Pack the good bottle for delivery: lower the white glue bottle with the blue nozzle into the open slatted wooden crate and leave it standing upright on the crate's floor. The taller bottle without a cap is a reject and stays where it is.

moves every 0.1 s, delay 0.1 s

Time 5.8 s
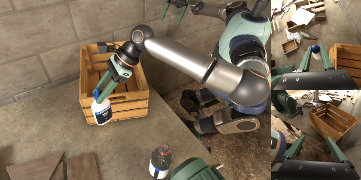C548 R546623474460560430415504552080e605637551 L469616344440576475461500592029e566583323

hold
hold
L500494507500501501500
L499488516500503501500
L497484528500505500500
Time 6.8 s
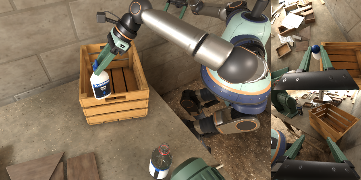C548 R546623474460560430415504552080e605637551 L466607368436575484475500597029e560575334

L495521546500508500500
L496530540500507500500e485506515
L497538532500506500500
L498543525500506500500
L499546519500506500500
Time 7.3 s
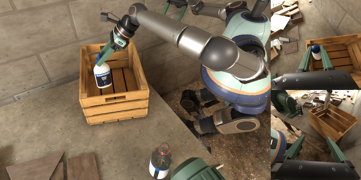C548 R546623474460560430415504552080e605637551 L464624393435575493489500599029e551577345

L499548515500504500500
L499549511e487517506
L500548509
L500545507
L500539504
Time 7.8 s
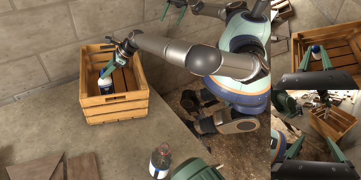C548 R546623474460560430415504552080e605637551 L463648400435576496494500600029e546584348

L500533502
L500526501
L501518501500500501500
L501513500
L501507500
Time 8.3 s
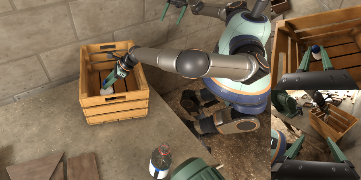C548 R546623474460560430415504552080e605637551 L463665401434575496494500600029e542590351

hold
hold
L500499500
L500500500500500500540
L500500500500500500540
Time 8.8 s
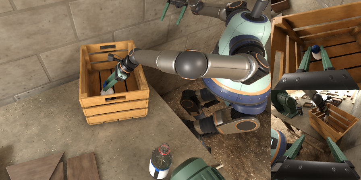C548 R546623474460560430415504552080e605637551 L463667401434575496494500600033e541591351

L500500499500500499540
L500500499500500499538
L500500500
hold
hold
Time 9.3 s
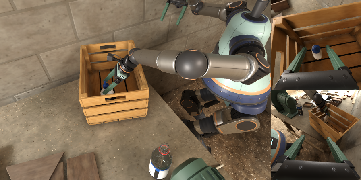C548 R546623474460560430415504552080e605637551 L463667401435576496494500600074e541591351

hold
L500499500
L501493500
L503484500e504495494
L506471500
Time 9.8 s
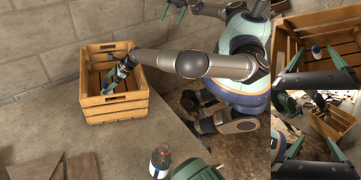C548 R546623474460560430415504552080e605637551 L464664401435576496494500600080e542589350

L508461500
L511454501
L514452501
L517451501
L520453502e516483491
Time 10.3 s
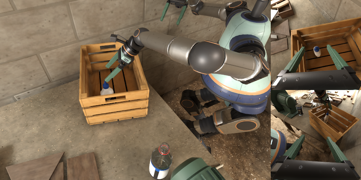C548 R546623474460560430415504552080e605637551 L470639401434575496494500600080e550578346

L521456502e515486491
L520460501500500500500
L517469501
L512480500
L505491500
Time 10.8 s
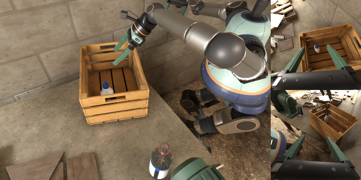C548 R546623474460560430415504552080e605637551 L480620402434575496494500600080e557572342

hold
hold
L500500500
hold
hold
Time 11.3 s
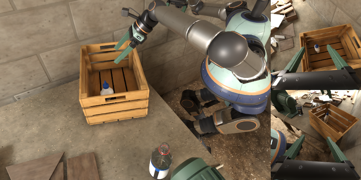C548 R546623474460560430415504552080e605637551 L481620402434575496494500600080e557572342

hold
hold
hold
hold
hold
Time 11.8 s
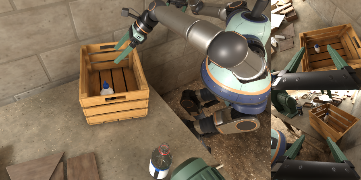C548 R546623474460560430415504552080e605637551 L481620402434575496494500600080e557572342

done
